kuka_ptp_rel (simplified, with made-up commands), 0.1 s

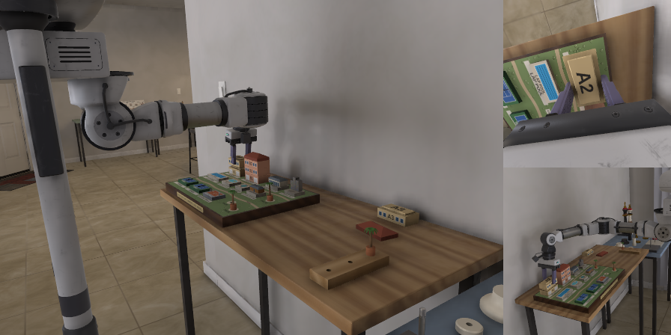R joints 5 90 -89 75 93 -82 -20, 762 364 906, 1 17 -99, 100 -1 1, 49. Torso joints 634. Base. Camera 97 -851 1178, 49 84 -21, 86 -51 -5

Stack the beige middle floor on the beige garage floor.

PTP_REL {A1 0.01, A2 -0.04, A3 -0.21, A4 0.02, A5 0.00, A6 0.22, A7 0.00}
GRIP(40.5)
